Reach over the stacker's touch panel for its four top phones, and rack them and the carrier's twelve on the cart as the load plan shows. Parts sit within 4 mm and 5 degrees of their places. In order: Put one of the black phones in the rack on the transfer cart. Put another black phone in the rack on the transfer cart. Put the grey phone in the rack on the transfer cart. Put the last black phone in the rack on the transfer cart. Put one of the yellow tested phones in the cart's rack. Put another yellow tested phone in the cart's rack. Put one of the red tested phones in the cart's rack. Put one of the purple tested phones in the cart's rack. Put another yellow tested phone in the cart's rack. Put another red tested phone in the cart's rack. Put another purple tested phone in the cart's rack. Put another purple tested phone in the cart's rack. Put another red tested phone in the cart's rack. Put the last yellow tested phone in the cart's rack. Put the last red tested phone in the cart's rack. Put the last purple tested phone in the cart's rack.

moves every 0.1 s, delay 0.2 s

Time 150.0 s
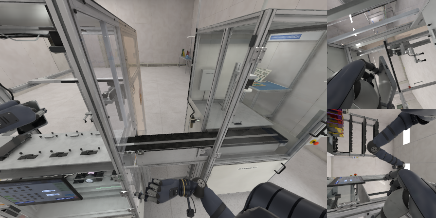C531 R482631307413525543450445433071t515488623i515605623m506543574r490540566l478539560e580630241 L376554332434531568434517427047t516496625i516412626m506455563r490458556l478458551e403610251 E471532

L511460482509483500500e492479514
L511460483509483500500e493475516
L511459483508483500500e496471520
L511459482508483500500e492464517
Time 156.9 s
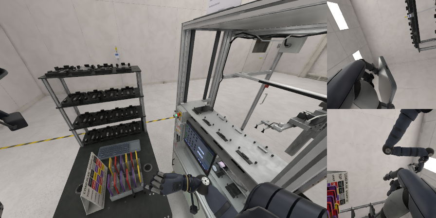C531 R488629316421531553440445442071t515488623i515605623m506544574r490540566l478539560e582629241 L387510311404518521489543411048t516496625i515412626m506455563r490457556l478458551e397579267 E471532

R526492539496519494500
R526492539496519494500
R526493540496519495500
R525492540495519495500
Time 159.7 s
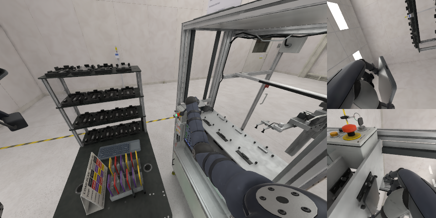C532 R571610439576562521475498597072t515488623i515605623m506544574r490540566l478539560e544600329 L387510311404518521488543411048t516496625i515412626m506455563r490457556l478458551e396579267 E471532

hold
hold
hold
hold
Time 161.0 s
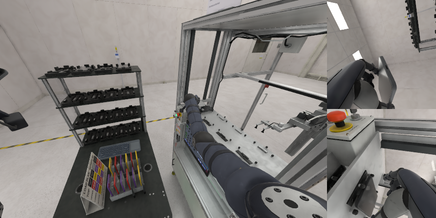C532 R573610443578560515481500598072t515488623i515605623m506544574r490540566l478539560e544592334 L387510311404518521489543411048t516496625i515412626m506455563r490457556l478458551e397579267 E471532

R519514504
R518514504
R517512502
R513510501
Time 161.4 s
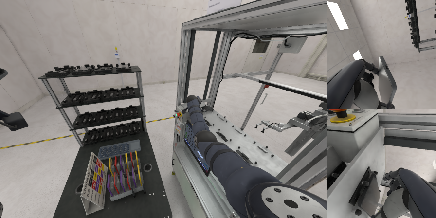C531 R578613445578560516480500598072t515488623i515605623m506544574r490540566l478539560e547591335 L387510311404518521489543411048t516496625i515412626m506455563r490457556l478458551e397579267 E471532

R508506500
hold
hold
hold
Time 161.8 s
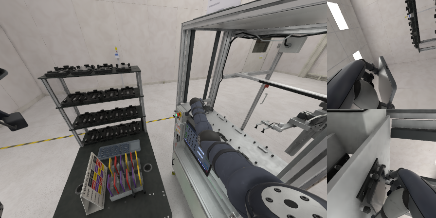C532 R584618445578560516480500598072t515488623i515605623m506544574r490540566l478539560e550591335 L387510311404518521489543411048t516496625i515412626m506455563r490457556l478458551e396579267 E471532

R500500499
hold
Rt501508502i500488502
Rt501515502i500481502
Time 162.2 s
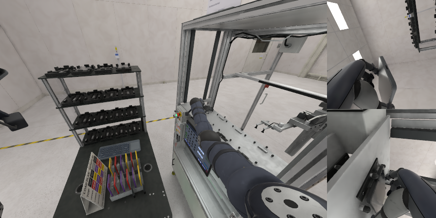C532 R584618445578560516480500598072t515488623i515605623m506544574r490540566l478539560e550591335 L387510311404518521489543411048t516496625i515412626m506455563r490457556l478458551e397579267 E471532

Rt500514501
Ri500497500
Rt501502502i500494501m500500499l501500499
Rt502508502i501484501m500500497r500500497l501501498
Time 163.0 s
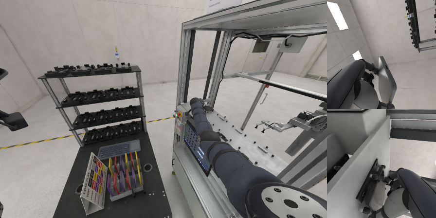C532 R584618445578560516479500598050t514501626i515589626m506544572r490540564l479540557e550591335 L387510311404518521489543411048t516496625i515412626m506455563r490457556l478458551e397579267 E471532

Rt502518500m500500497l500500498
Ri501475498m500500497r500501497l500500498
Rm500500497l500500498
Rt501512501i501483500r500500498
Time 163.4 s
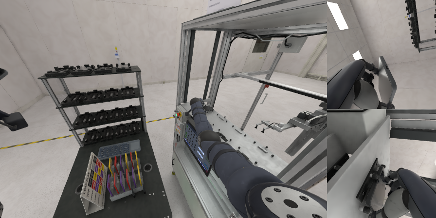C532 R584618445578560517479500598047t515504626i516589626m506544568r490540561l479540555e550591335 L387510311404518521489543411048t516496625i515412626m506455563r490457556l478458551e397579267 E471532

Rt500504500i500495500m500500501r500499501l500500501
Rt500499500i500501500m500500502
Rt500498500i500502500r500500502
Rt500497500i500502500
Rt500495500i500504501m500500501
Rt501491498i501513498m500500503r500500502l500500502
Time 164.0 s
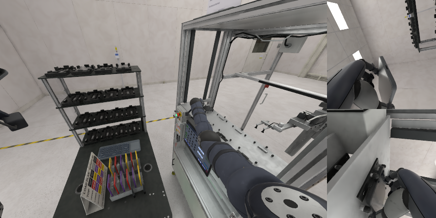C532 R584618445578560516479500598051t515502626i515592625m506544568r490540560l478540555e550591335 L387510311404518521489543411048t516496625i515412626m506455563r490457556l478458551e397579267 E471532

Rt500490498i500513498m500500505l501499503
Rt500492498i500508498m500500505r500500502
Rt500495499r500500502
Rm500500502r500500502l500500502
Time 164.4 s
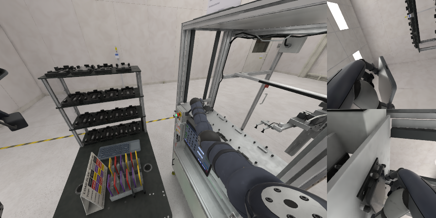C532 R584618445578560516480500598068t515492624i516606624m506543571r490540562l479539557e550591335 L387510311404518521489543411048t516496625i515412626m506455563r490457556l478458551e397579267 E471532

Rt501498499r500500502
Rt500499500r500500502
hold
hold
hold
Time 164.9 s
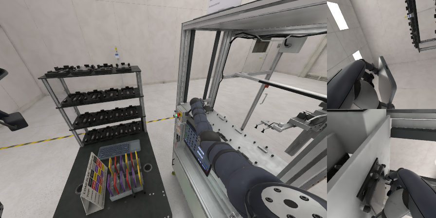C532 R584618445578560516480500598071t515488623i515606624m506543574r490540565l479539559e550591335 L387510311404518521489543411048t516496625i515412626m506455563r490457556l478458551e397579267 E471532

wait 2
R498498499
R489491497500501500500
R480484495
R475481494500501500500
R477482494
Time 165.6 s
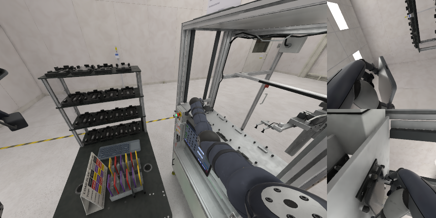C532 R582616445578560516480500598072t515488623i515606624m506543574r490540566l479539559e549591335 L387510311404518521489543411048t516496625i515412626m506455563r490457556l478458551e396579267 E471532

R486489496
hold
R501500500
hold
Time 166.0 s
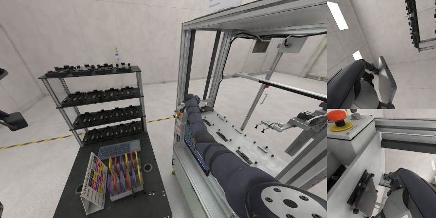C531 R574609443578560515481500598072t515488623i515606624m506543574r490540566l479539559e544593334 L387510311404518521489543411048t516496625i515412626m506455563r490457556l478458551e397579267 E471532

hold
hold
Lt501474498i501523498
R500499499
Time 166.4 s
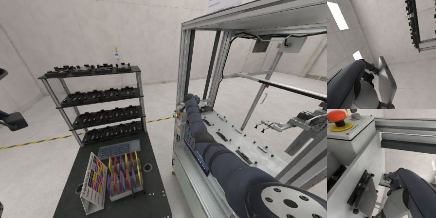C532 R573610443578560515481500598072t515488623i515606624m506543574r490540566l479539559e544592334 L387510311404518521489543411048t516496625i515412626m506455563r490457556l478458551e396579267 E471532

hold
hold
hold
R501501500
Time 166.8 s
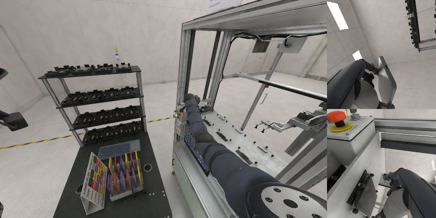C531 R573609443578560515481500598072t515488623i515606624m506543574r490540566l479539559e544593334 L387510311404518521489543411047t516496625i515412626m506455563r490457556l478458551e397579267 E471532

R507506503
R515511506
R520514506
R520515505
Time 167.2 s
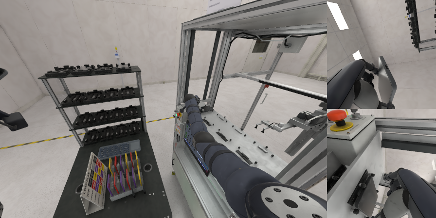C531 R575611443578560515481500598072t515488623i515606624m506543574r490540566l479539559e545592334 L387510311404518521489543411047t516496625i515412626m506455563r490457556l478458551e397579267 E471532

R518513503501499500500
R515510501
R509506500
R502502500500500500500
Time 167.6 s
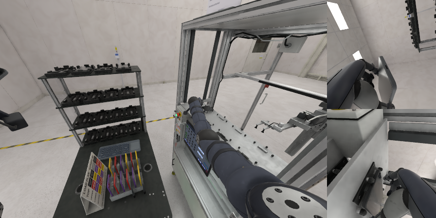C532 R582617445578560515481500598072t515488623i515606624m506543574r490540566l479539559e549590335 L387510311404518521489543411047t516496625i515412626m506455563r490457556l478458551e396579267 E471532

hold
hold
Rt500508501i500496501
Rt500516502i500488502
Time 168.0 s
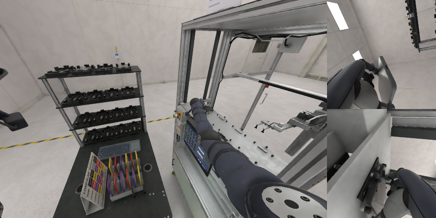C531 R585618446578560516481500598072t515488623i515606624m506543574r490540566l479539559e550590335 L387510311404518521489543411047t516496625i515412626m506455563r490457556l478458551e397579267 E471532

Rt500515501i500488501
Rt500512500i500486500
Rt500510500i500489500 Lt499474498
Rt500501500i500498500
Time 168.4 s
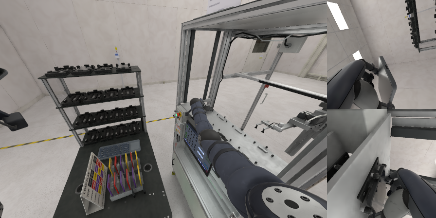C532 R585618446578560516480500598051t515503625i515593625m506543574r490540566l479539559e550590335 L387510311404518521489543411047t516496625i515412626m506455563r490457556l478458551e396579267 E471532

R500499499t500511500i500490501m500500499r500501499l500501499
Rt501521499i501481500m500500497r500500497l501501498
Rt501527498i501474499l501500497
Rm500500497r500500497l501500497
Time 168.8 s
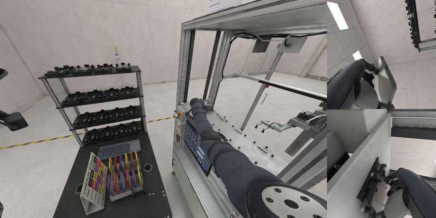C532 R585618446578560516480500598047t515505624i515591625m506544574r490540565l479539559e550590335 L387510311404518521489543411047t515496625i515412626m506455563r490457556l478458551e397579267 E471532

Rt501526497i502472498m500500497r500500497
Rm500500497r500500497l500500498
Rm500500497r500500497l500500498
R500497500
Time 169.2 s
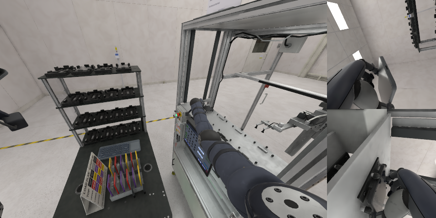C532 R585618446578560516480500598046t515506625i515591625m506544570r490540561l479539555e550590335 L387510311404518521489543411047t515496625i515412626m506455563r490457556l478458551e397579267 E471532

R500487500m500500497r500501497l500501498
R500475498
R500467491502498501500m500500497l500501498
R499466482504494501500r499501499e499528487
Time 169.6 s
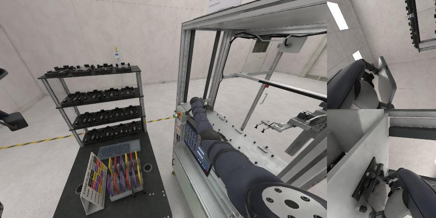C532 R585615446578560516480500598046t515506624i516591625m506544566r491540558l479540553e550590335 L387510311404518521489543411047t515496625i515412626m506455563r490457556l478458551e396579267 E471532

R499471472506491502500
R500477466508490503500m500501498r499501499l500501499
R500479462509488504500
R500478458509487504500 Lt501474498
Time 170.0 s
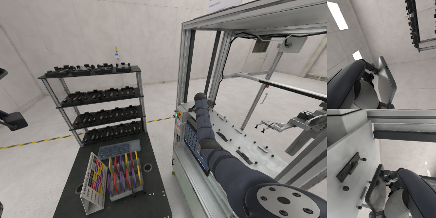C532 R584602438575561528471492595046t515506624i516591625m506544564r490541557l478541552e550600330 L387510311404518521489543411047t515496625i515412626m506455563r490457556l478458551e397579267 E471532

R500476455510486504500r500502499
R500475455510486504500
R500475455510486504500
R500476456510486504500
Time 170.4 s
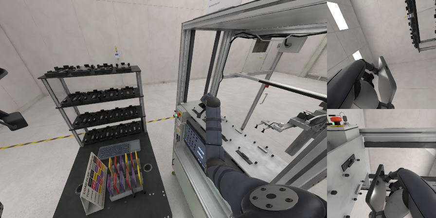C532 R583593421563559550454477585046t516506624i516591625m506545562r490542556l478542551e556615317 L387510311404518521489543411047t515496625i515412626m506455563r490457556l478458551e396578267 E471532

R500476456511486504500e518515473
R500476456511485505500e516513474
R500477456510485505500e516510476
R500476457510486504500e516508477
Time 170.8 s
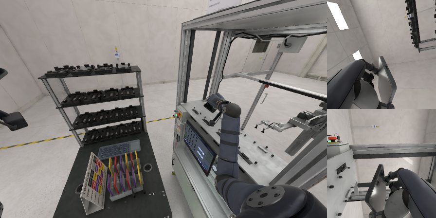C532 R582582403547552571439461569046t515506624i516591625m506545562r490543555l478542551e565624305 L387510311404518521489543411047t515496625i515412626m506455563r490457556l478458551e397579267 E471532

R501478460509487504500e513506480
R501482467508489504500e509504485
R500488478506492503500e506503491
R500494490e503501497
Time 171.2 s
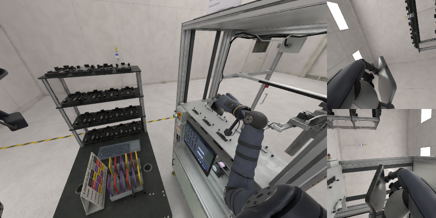C531 R581573386529543586429449549046t515506624i516590625m506545562r490543555l478542551e571628295 L387510311404518521489543411047t515496625i515412626m506455563r490457556l478458551e396579267 E471532

hold
hold
hold
hold
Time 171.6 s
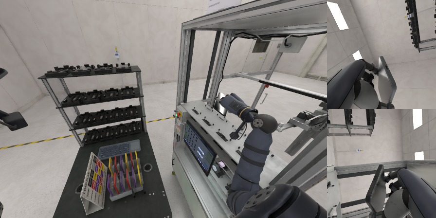C532 R581570382523540589428446544046t515506624i516590625m506545562r490543555l478542551e572628292 L387509311404518521489543411047t515496625i515412626m506455563r490457556l478458551e397578267 E471532

B500500501
B496500506
B490500515
B483500527
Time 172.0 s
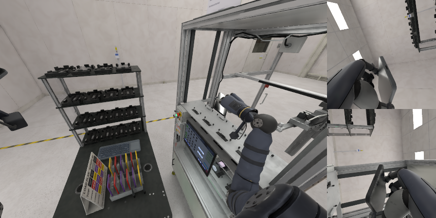C532 R581570382524540588428446544046t515506624i516590625m506545562r490543555l478542551e572628292 L387509311404518521489543411047t515496625i515412626m506455563r490457556l478458551e397578268 E471532

R500498496 L500498494 B477499538
R499497495 B470499548
B464498556
L500499496 B459498563
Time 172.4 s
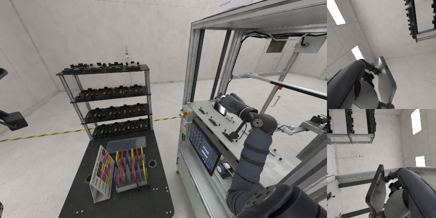C532 R581570382523541588428446544046t515506624i516590625m506545562r490543555l478542551e573628292 L387510311404518521489543410047t515496625i515412626m506455563r490457556l478458551e397578270 E471532

R500499499500499500500 B455497570
B452497574
L502498497 B450496578
B449496579
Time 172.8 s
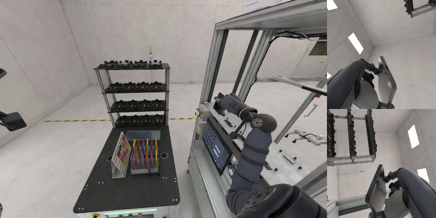C532 R580570382523540589428446543046t515506624i516590625m506545562r490543555l478542551e574628292 L386510311404518521489543411047t515496625i515412626m506455563r490457556l478458551e397579272 E471532

L501499498 B449496579
B450496577
B452496574
B455497569
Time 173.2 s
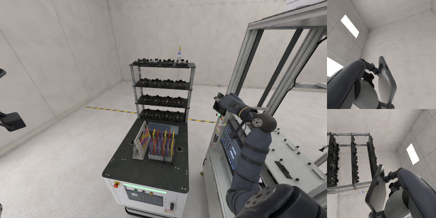C531 R580570383523540589428446543046t515506624i516590625m506545562r490543555l478542551e574628293 L386510311404518521489543411047t515496625i515412626m506455563r490457556l478458551e397579273 E471532

B459497562
B464498556
R501501501 L501500502t502474498 B469498548
R501501501 B475498538
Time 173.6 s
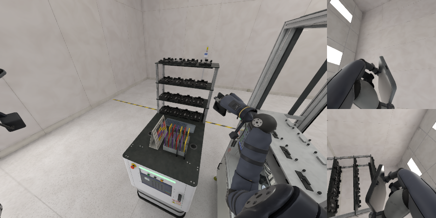C531 R580570383523540589428446543046t515506624i516590625m506545562r490543555l478542551e573628293 L386509311404518521488544411047t515496625i515412626m506455563r490457556l478458551e396579272 E471532

L501500503 B482499528
R501500501 B489499515
R502501502 L501500504 B496499507
B504499504
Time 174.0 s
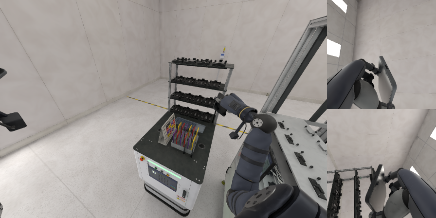C531 R581570383523540589428446543046t515506624i516590625m506545562r490543555l478542551e573628294 L387509311404518521488544411047t516496625i515412626m506455563r490457556l478458551e396579269 E471532

B510499505
L498501503 B517499510
B523500514
B529500518
